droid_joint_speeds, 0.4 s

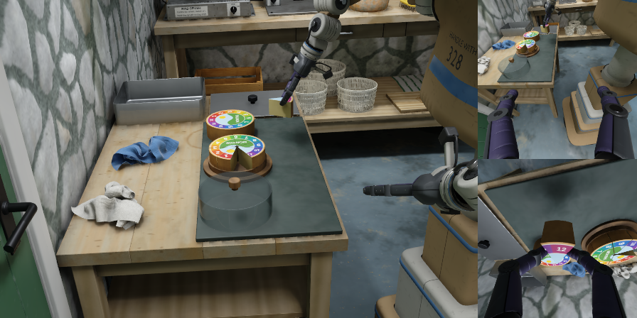R joints 79 101 -96 123 -51 -25 36, 306 -548 143, 44 -17 -88, 38 93 1, 29, tips 0 -23 146, 0 23 146. L joints 40 62 -36 123 -63 26 140, 289 158 248, -7 -85 -51, -99 11 -4, 126, tips 0 75 146, 0 -74 147. Torso joints 556. Base. Camera 701 812 707, -16 -87 -47, -98 20 -4

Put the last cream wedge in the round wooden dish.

[0.53, -1.50, -0.45, -0.26, -1.25, -0.22, 2.69, 0.89, 0.000, 0.006, -0.003, 0.000, -0.010, -0.003, -0.03, 0.01, 0.00, 0.01, 0.02, -0.01, -0.01, 0.00, 0.000, 0.000, 0.000, 0.000, 0.000, 0.000, 0.005, 0.000, 0.000, 0.000]
